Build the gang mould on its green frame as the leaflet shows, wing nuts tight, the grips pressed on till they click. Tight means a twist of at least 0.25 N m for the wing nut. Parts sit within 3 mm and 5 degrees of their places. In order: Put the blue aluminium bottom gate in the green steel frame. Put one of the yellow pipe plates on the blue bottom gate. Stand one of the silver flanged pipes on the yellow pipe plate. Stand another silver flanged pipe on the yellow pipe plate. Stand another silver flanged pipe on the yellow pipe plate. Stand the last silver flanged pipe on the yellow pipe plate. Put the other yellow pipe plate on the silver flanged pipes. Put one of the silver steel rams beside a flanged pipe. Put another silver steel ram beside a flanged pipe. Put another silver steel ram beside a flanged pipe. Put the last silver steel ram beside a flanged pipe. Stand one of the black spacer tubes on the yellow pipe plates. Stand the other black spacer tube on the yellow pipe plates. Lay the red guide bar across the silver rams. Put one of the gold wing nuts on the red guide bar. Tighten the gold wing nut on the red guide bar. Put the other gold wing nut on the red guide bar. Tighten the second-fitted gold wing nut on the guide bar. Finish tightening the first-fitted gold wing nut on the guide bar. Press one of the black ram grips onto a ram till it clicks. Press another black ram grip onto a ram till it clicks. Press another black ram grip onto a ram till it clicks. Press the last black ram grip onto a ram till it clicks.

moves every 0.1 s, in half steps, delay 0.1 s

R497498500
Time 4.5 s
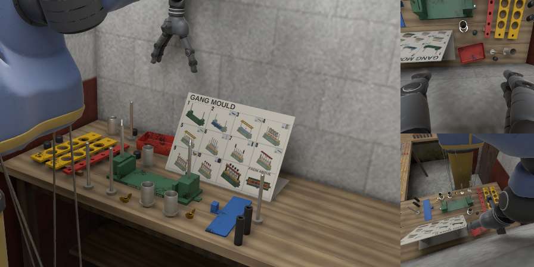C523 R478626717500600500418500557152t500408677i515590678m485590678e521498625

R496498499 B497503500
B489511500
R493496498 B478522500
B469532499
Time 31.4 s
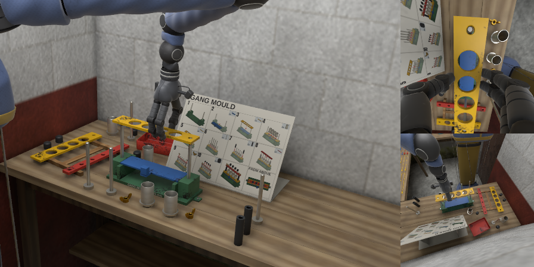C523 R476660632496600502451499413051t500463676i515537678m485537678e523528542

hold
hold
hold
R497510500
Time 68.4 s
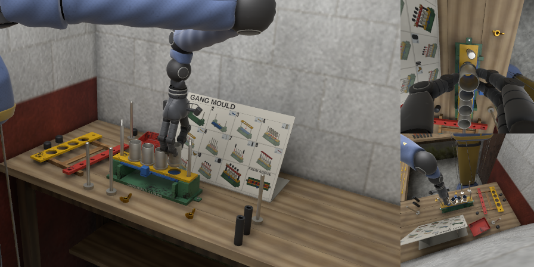C523 R485674627500600499452499412031t500474675i515527677m485527677e524542538

R497500500
hold
Rt500524491m500480493
hold
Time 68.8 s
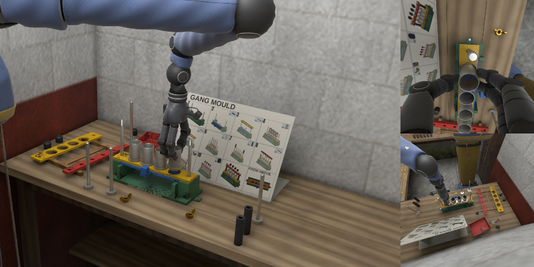C523 R485676627500600500452500412031t500474675i515527677m485527677e524544539

hold
hold
hold
R494494500
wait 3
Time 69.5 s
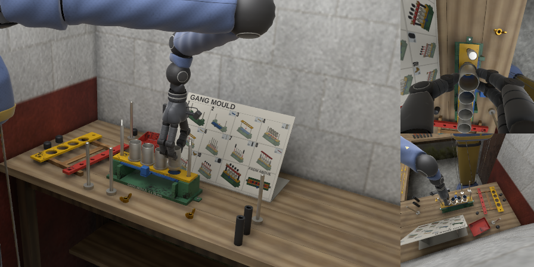C523 R485676627500600500452500412031t500474676i515527677m485527677e524544539

R501502499499500501500
R501508499499500504500
R501510499
R499512499
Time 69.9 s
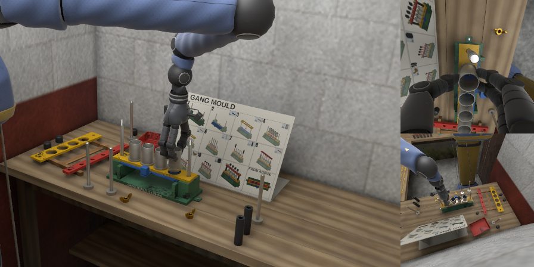C523 R486677627498600499452498412031t500474676i515527677m485527677e524544539

R497512500
R497510500
R497504500
hold
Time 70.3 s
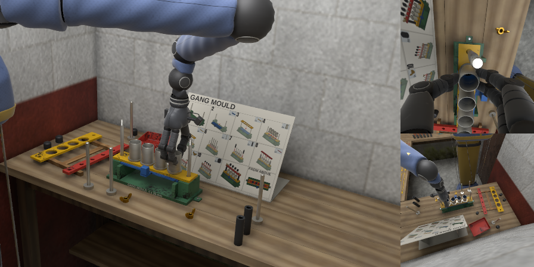C523 R486681627498600499452498412031t500474676i515527677m485527677e524546539

hold
hold
R497496500t500512496i500489497m500490497
Rt500501500i500499500m500499500
Rt500499500i500501500m500501500
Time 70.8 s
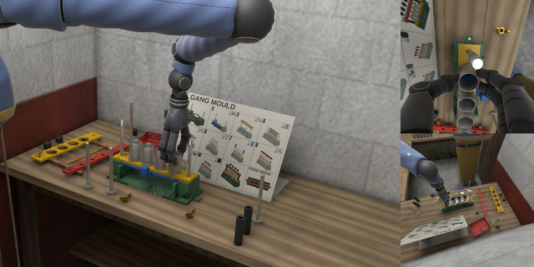C523 R486681627498600499452498412031t500473676i515527678m485527677e524546539

Rt500498500i500503500m500503500
Rt500497500i500504500m500504500
Rt500492500i500508500m500508500
Rt500485500i500513500m500514500
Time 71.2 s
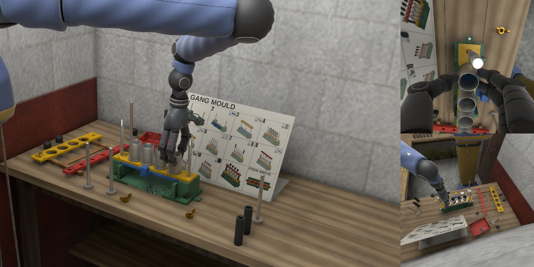C523 R486681627498600499452498412038t500470676i515531678m485531677e524546539

hold
hold
hold
hold
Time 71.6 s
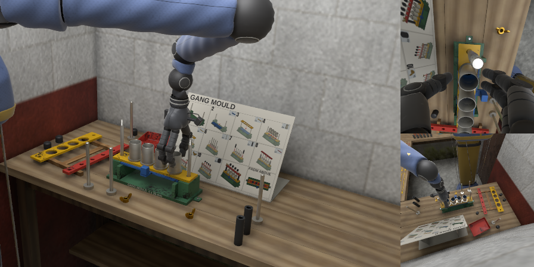C523 R486681627498600499452498412065t500456676i515543678m485543677e524546539

hold
R497480500
R494452503e501472496
R481432524501492499500
R460430556500478500500
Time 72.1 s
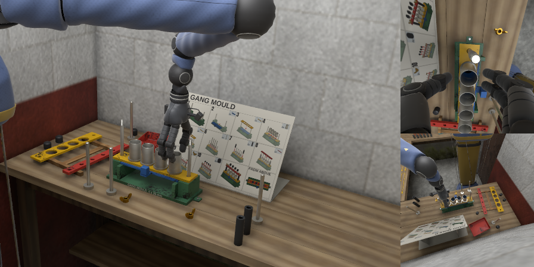C523 R485675628498600499452499412065t500455676i515543678m485544677e524544538

R441448583500466500500
R431470598500456500500e476484613
R424492599500448500500e469490623
R420504598501444499500
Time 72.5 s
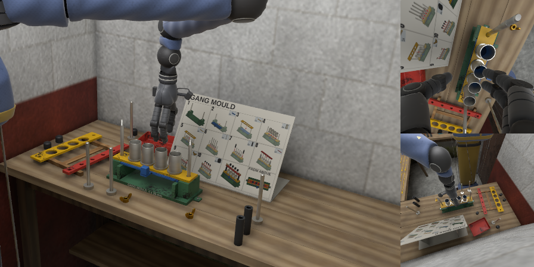C523 R474666646498600500477499403065t500455676i515543678m485544677e522538555

R415512591501442499500
R411518587501438499500
R408518584503438500500e448508610
R407522582503438500500
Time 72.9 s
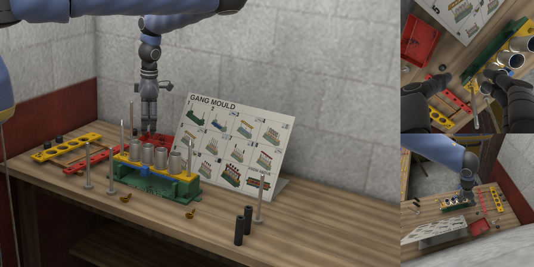C523 R456669665499600499521499402065t500455676i515543678m485544677e513538581

R404526577503440500500
R401526574503442500500
R400530567501446499500
R397530564501450499500
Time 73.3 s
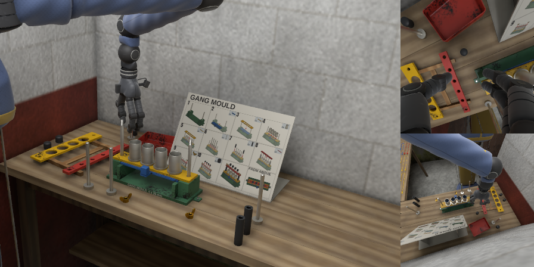C523 R436676681499600499560500420065t500455676i515543678m485544677e500541603

R393532559503456500500e424518588
R392536555503464500500
R393536551503476500500
R389540547501488499500
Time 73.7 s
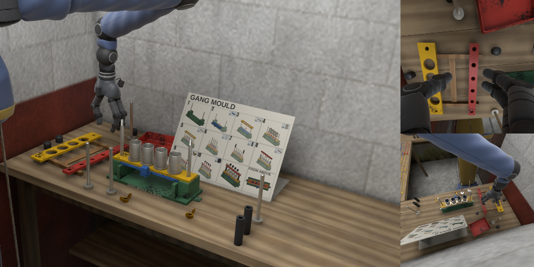C523 R415683694499600500581500441065t500455676i515543678m485544677e483544623

R389536544
R388538540
R399536531
R419526523
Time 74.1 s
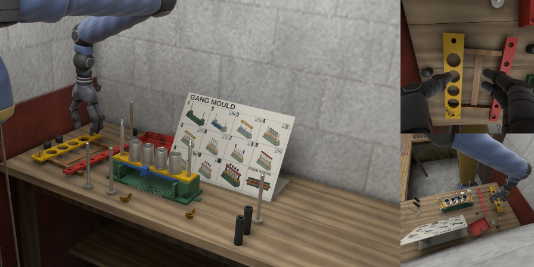C523 R392691702500600499583500444065t500455676i515543678m485544677e465553637

R449516514
R477506505
R494500500501500501500
R500498497
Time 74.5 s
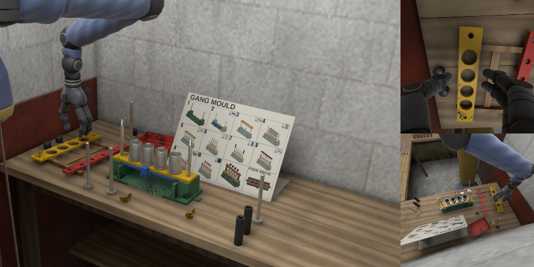C523 R383695705500600500583500444065t500455676i515543678m485544677e456557643

hold
hold
hold
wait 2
R500520497
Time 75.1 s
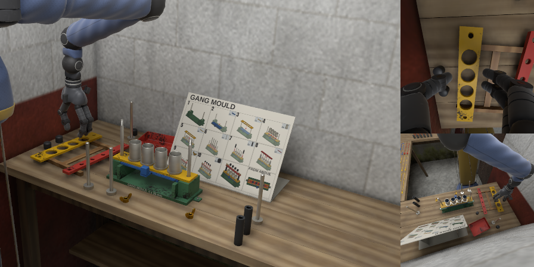C523 R383695705499600500583501444065t500455676i515543678m485544677e456558642

R501540496
R499548496
R499540501
R497534500
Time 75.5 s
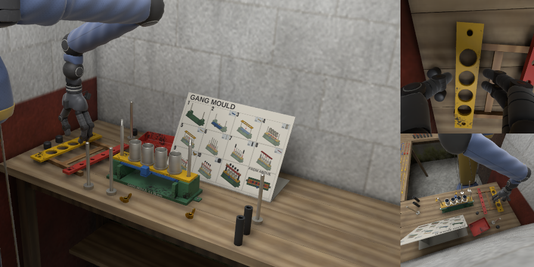C523 R384702704499600500583500444065t500455676i515543678m485544677e456562642

R499526499
R499514499
hold
hold
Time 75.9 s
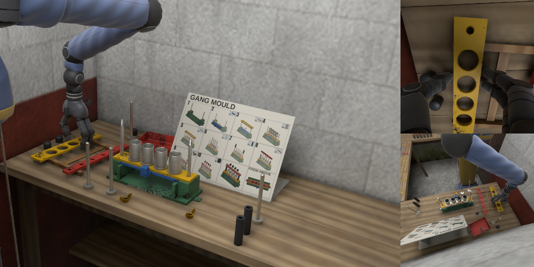C523 R384708705500600500583500444065t500455676i515543678m485544677e454566642

hold
R496496501t500508500i500492500m500492500
R494496503t500502500i500498500m500499500
Rt500511499i500491499m500492500
R496496499t500504500i500500501m500496500
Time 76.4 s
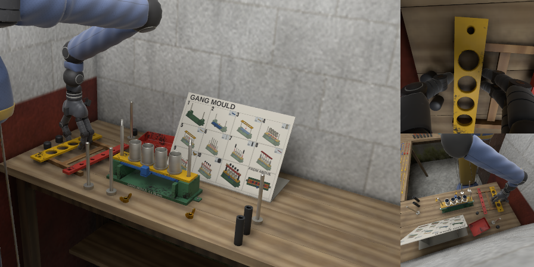C523 R384707705499600500583501444057t500460676i515539678m485540678e454566642

Rt500504500i500500501
R499494499t500506499i500494499m500496499
R503478497500502500500t500517496i500485497m500488498
R511458492500506500500t500527491i500478494m500480495e518470496
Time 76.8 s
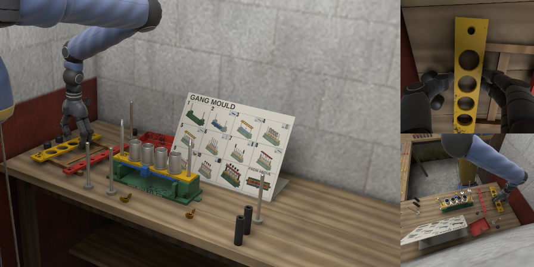C523 R384707705499600500583501444054t500462676i515539678m485539678e454566642

R538440476500516500500t500527491m500479495
R568432461500528500500t500528491i500478495m500478495
R591430453499540501500
R598434452499550501500
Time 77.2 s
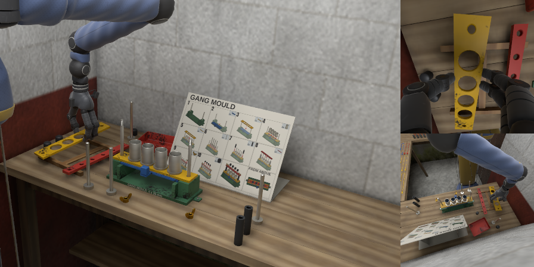C523 R394695699500600501573501432051t500463676i515538678m485538678e464558637

R601440452499556501500
R604440455499560501500
R604444455497564503500
R604446455497566503500e579478415
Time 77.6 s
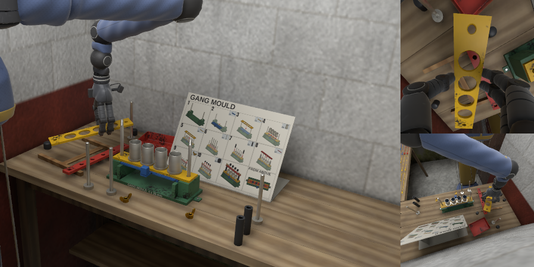C523 R415683690499600502541502409051t500463676i515538678m485538678e484553621

R608448453497566503500
R605448453497566503500
R604448449497564503500
R603450448497560503500
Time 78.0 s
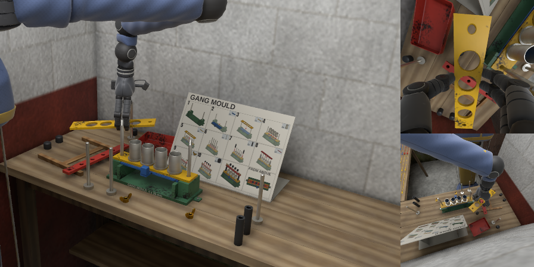C523 R438673680498600502493501400051t500463676i515538678m485538678e501548602

R601452443497554503500e555476402
R600454442499546501500
R596454435499534501500
R593458426499520501500
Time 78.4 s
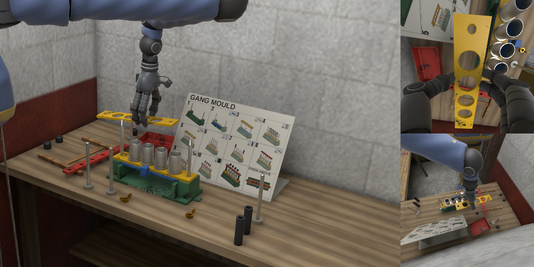C523 R460663668497600502457500410051t500463676i515538678m485538678e513543581

R589456422
R579458420499502499500e531470397
R563466430e521450418
R543476444e512454441
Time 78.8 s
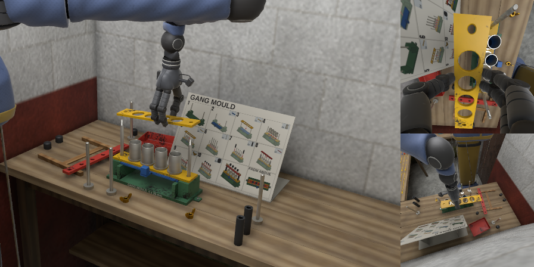C523 R478656652497600502452500412051t500463676i515538678m485538678e521539558

R525486465e506478463
R512498478e505498476
hold
hold
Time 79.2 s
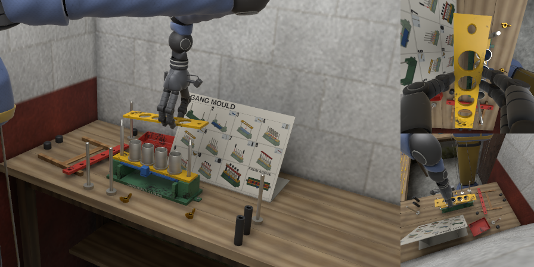C523 R484654645497600501452500412051t500463676i515538678m485538678e523533549

hold
hold
hold
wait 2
R496494501
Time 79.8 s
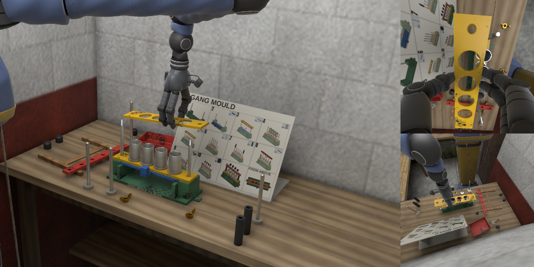C523 R484654645497600501452500412051t500463676i515538678m485538678e523532549

hold
R496494499501500501500
hold
hold
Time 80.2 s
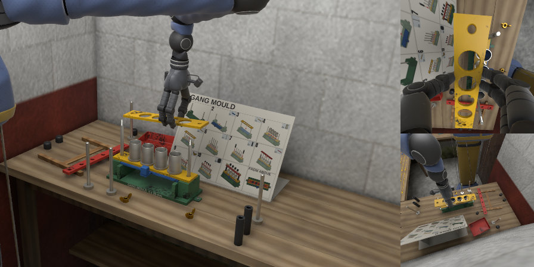C523 R483654645497600501452500412051t500463676i515538678m485538678e523532548

R488500479501500504500
R475504457504500510500i500479495m500477493
R471508444507498513500
R472506446507498513500
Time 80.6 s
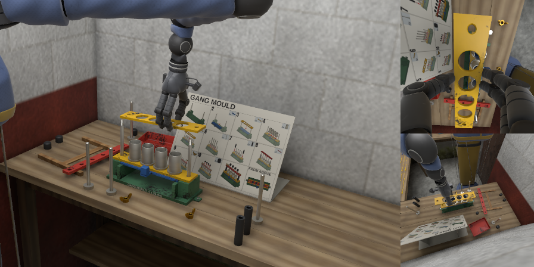C523 R480655639493600503452499412051t500463676i515538678m485538678e524534543

R479504459504500510500
R485502476
R490508490500500503500
R494518497
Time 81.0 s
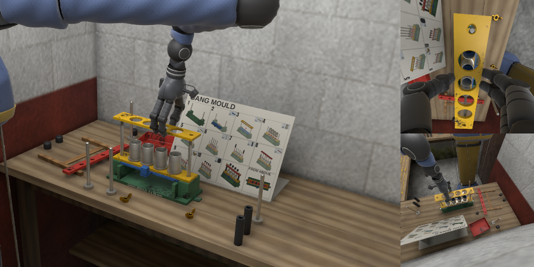C523 R477657632488599506452499412051t500463676i515538678m485537678e525537532

R497522500
R497520497e499506501
R497510497
hold
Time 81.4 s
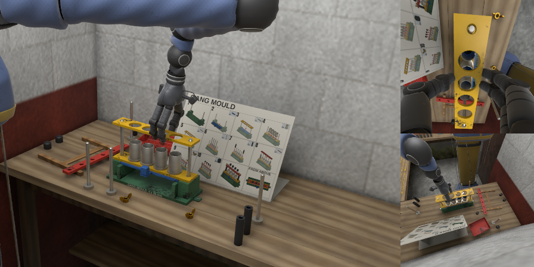C523 R477662631487599505452498412051t500463676i515538678m485537678e525539533

hold
R497512500
R497530500
R497548500
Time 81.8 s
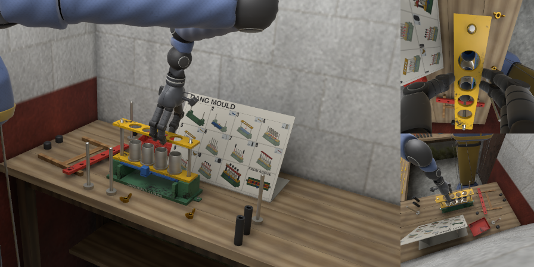C523 R477664632487599505452499412051t500463676i515538678m485537678e525539533

R497552500
R496558499
R496556499
R496556499
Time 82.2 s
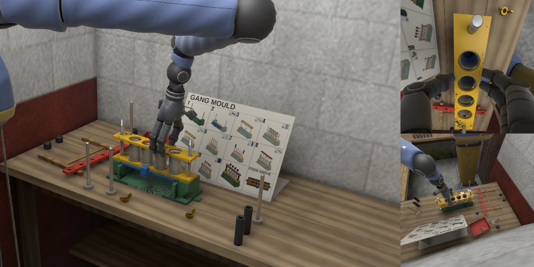C523 R477676632487599505453498412051t500463676i515538678m485537678e525546535

R497556500e497530511
R497550500e497524511
R496540501
R497520500
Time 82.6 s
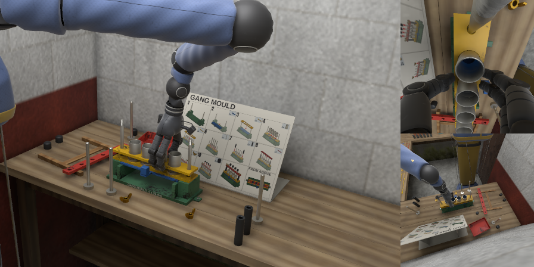C523 R477688632487599505452498412051t500463676i515538678m485537678e524552538

hold
hold
R496496499500500500500t500521494i500484497m500483495
Rt500507499i500495500m500494499
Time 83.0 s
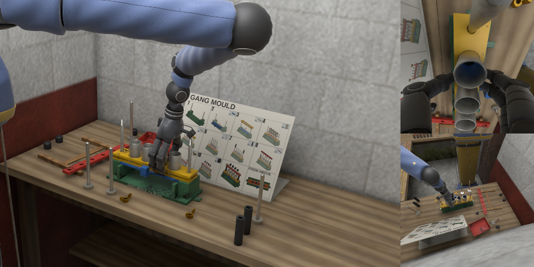C523 R477690632487599505452499412051t500463676i515538678m485537678e524553539

Rt500499500i500501500m500501500
R497496500t500498500i500502500m500502500
Rt500497500i500503500m500503500
Rt500496500i500504500m500504500
Rt500492500i500506500m500507500
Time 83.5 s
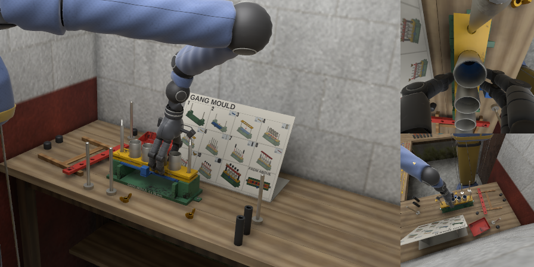C523 R476690632487599505453498412057t500460676i515540678m485540678e524553539

Rt500494500i500505500m500505500
Ri500503500m500503500
hold
R497492500t500499500
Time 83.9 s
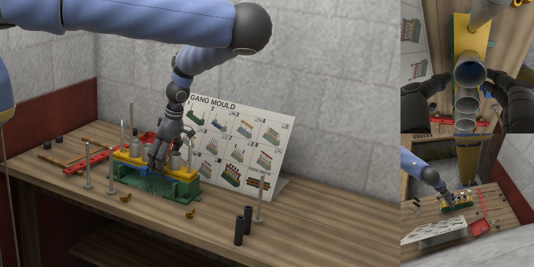C523 R476690632487599505453498412069t500454676i515545678m485545678e524553539

R497466500
R496434499
R484404496
R466392491497500497500
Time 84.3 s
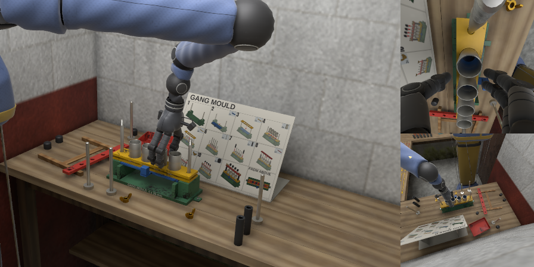C523 R476681632487599506452499412069t500453676i515545678m485545678e524550537

R435404485497500494500e501452513
R406426478496500493500
R386448472494500491500
R379464467493500490500
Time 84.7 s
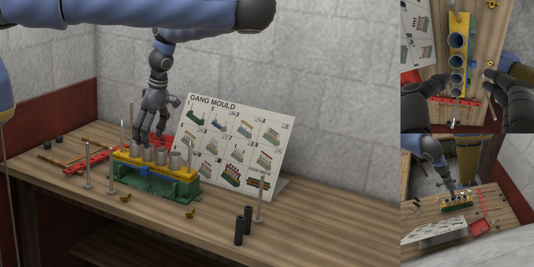C523 R462663628491599505452500412069t500453676i515545678m485545678e525541538

R376478467493500490500
R380488469494500491500
R403502475496500493500e473470601
R431512481496500496500e472460589
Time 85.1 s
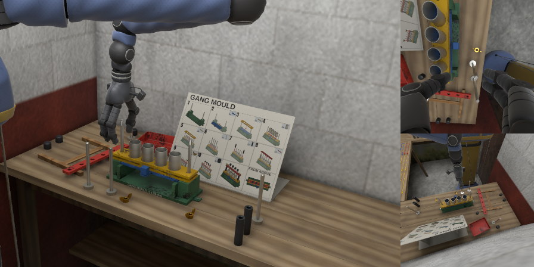C523 R438660621498600502452501412069t500453676i515545678m485545678e521540556

R463508491497500497500e485480545
hold
hold
R499496499
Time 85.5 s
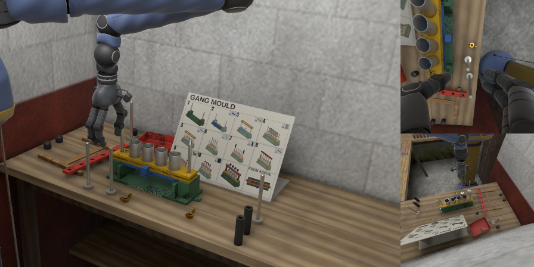C523 R432662619500600500452501412070t500453676i515545678m485545678e517535569

R496502499t500504500i500496500m500496500
R496524499t500512500i500488500m500488500
R499550499i500488500m500488500
R500564497499498501500t500512500i500488500m500488500
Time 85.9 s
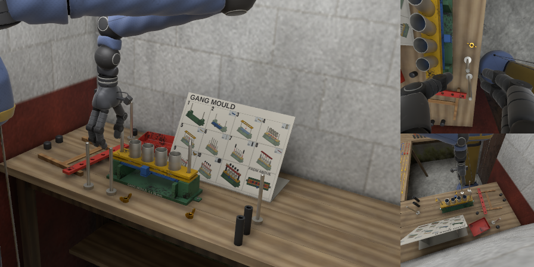C523 R432665619500600500452500412057t500460676i515539678m485539678e517537570

R499564499t500511500i500489500m500489500e501544496
R499550499t500506499i500495499m500495499e499532499
R497534500t500502500i500497500m500498500e500528494
R496518499t500504499i500496499m500496499
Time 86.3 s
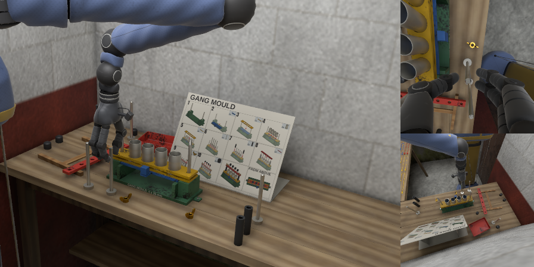C523 R432677619499600499453499412035t500471676i515528678m485528678e517545571

Rt500513496i500489497m500489497
Rt500501500i500498500m500499500
Rt500509498i500493499m500493499
Rt500498503i500500502m500500502
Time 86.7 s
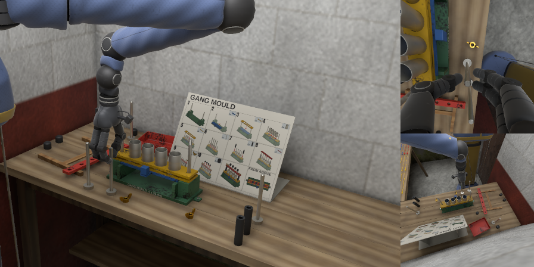C523 R432679619499600500452499412023t500477674i515522677m485523676e517548570

Rt500501502i500498501m500498501
Rt500500502i500498501m500498501
Rt500503501i500496501m500496501
Rt500505500i500495500
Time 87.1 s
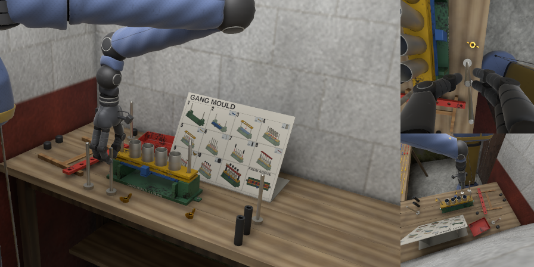C523 R432679619499600500453499412019t500478676i515520678m485521678e517548570

Rt500505500i500495500m500495500
Rt500505500i500494500m500494500
Rt500505500i500495500m500494500
Rt500505500i500495500m500495500
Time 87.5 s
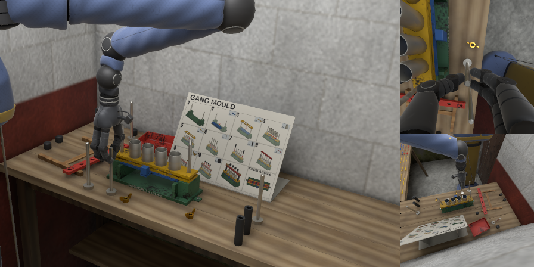C523 R432679619499600500453499412008t500484677i515514678m485515678e517548570

Rt500501500i500499500m500494500
R496498501t500499500m500494500
Rt500506498i500494498m500496499
R497498500t500516493i500487495m500491495
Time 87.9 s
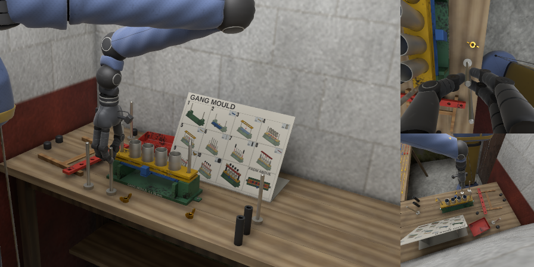C523 R432679619499600500453499412003t500485677i515513679m485509679e517548570

Rt500521490i500484493m500489493
Rt500513494i500487495m500494497
Rt500510496m500498500
Rm500499500
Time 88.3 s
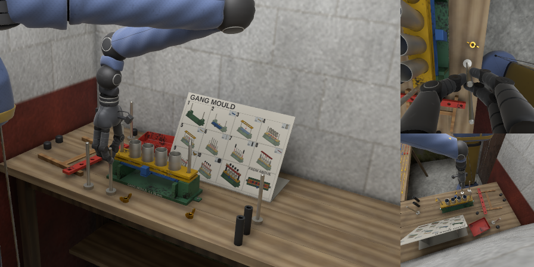C523 R432679619499600500452499412000t500489676i515513679m485503675e517548570

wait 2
R497494500
R497478500
R497454500
R500422506t500511495i500485494m500498499
